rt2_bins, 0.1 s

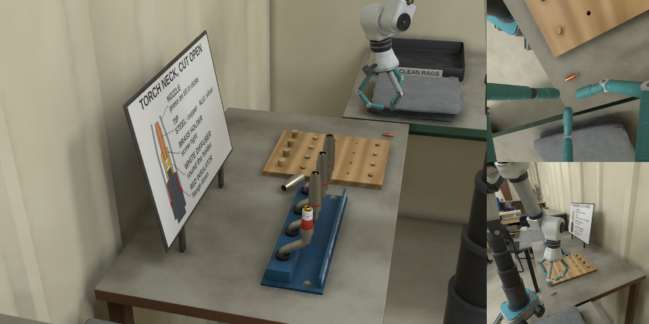R 21 -534 70, -17 9 -98, 6 -99 -10, 27, tips 0 -20 167, 17 10 167, -17 10 167. Base. Camera 831 1052 869, -20 -86 -48, -97 24 -2

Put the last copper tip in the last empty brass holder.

0 128 128 125 122 121 102 215 128 128 128 128 128 128 128 128 128 128 128 128
